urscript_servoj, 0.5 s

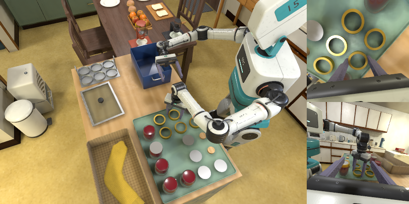R joints 68 29 -74 59 -22 80 -95, 503 -11 184, -32 94 -8, 95 32 0, 104. L joints 87 35 -98 96 -93 81 133, 472 148 20, 0 0 -100, 95 -32 0, 73. Torso joints 385. Base. Camera 553 795 1068, 4 -57 -82, -100 -8 0
servoj([1.1947, 0.5144, -1.2963, 1.0271, -0.3885, 1.4037, -1.6595]) # right
rq_move(47) # right
servoj([1.5259, 0.6035, -1.7017, 1.6821, -1.6264, 1.4215, 2.3280]) # left
rq_move(110) # left
set_torso([0.385])
set_base([0.000, 0.000, 0.0000])

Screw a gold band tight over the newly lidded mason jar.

servoj([1.1943, 0.5133, -1.2966, 1.0253, -0.3888, 1.4039, -1.6600]) # right
servoj([1.6471, 0.6988, -1.6225, 1.6464, -1.5093, 1.5669, 2.4183]) # left
rq_move(122) # left
set_base([0.000, 0.000, -0.0002])
